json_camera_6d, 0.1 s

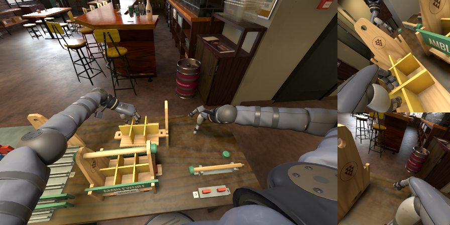R 130 58 676, -38 66 65, -6 -71 70, 96, tips 15 -12 123, 24 105 125, 7 106 126, -10 41 66, -21 39 59. L -204 57 711, 7 69 72, -100 8 2, 22, tips 15 -28 124, 24 -65 125, 6 -66 126, -10 -40 66, -22 -39 59. Base. Camera 657, 0 -70 -72
{"right": {"position": [0.130, 0.058, 0.676], "rotation": [-0.922, -0.231, -0.312, -0.057, -0.715, 0.697], "gripper": 0.096, "thumb": [0.015, -0.012, 0.123], "index": [0.024, 0.105, 0.125], "middle": [0.007, 0.106, 0.126], "ring": [-0.010, 0.041, 0.066], "little": [-0.021, 0.039, 0.059]}, "left": {"position": [-0.204, 0.057, 0.711], "rotation": [0.047, 0.723, -0.689, -0.997, 0.081, 0.017], "gripper": 0.022, "thumb": [0.015, -0.028, 0.124], "index": [0.024, -0.065, 0.125], "middle": [0.006, -0.066, 0.126], "ring": [-0.010, -0.040, 0.066], "little": [-0.022, -0.039, 0.059]}, "base": [0.000, 0.000, 0.000]}

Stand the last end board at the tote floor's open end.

{"right": {"position": [0.130, 0.058, 0.676], "rotation": [-0.922, -0.231, -0.312, -0.057, -0.715, 0.697], "gripper": 0.096, "thumb": [0.015, -0.012, 0.124], "index": [0.024, 0.106, 0.124], "middle": [0.006, 0.106, 0.126], "ring": [-0.010, 0.041, 0.066], "little": [-0.021, 0.039, 0.059]}, "left": {"position": [-0.205, 0.043, 0.696], "rotation": [0.056, 0.723, -0.689, -0.996, 0.087, 0.011], "gripper": 0.029, "thumb": [0.015, -0.025, 0.124], "index": [0.024, -0.069, 0.125], "middle": [0.006, -0.070, 0.125], "ring": [-0.010, -0.040, 0.066], "little": [-0.021, -0.040, 0.058]}, "base": [0.000, 0.000, 0.000]}
